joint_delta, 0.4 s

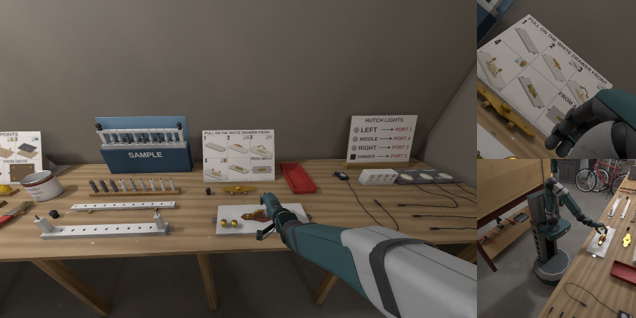R joints -20 -5 144 -27 4, 499 179 939, 47 21 -86, 82 25 51, 27, tips 15 26 124, 21 67 125, 4 70 125. Torso joints 476. Base. Head 12 31. Camera 28 191 1451, 84 17 -52, 20 -98 0

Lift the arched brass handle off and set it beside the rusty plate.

R502509499493499502t500501500i500501500m500497500 B500500500 E500501
